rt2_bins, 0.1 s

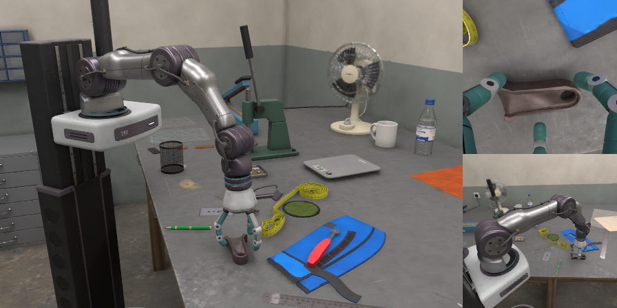R 538 -93 896, 9 -2 -100, 6 -100 3, 75, tips 0 -44 123, 38 22 123, -38 22 123. Camera 911 -846 1386, -44 84 -32, 88 47 -1

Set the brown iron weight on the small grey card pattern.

0 128 128 126 128 128 128 93 128 128 128 128 128 128 128 128 128
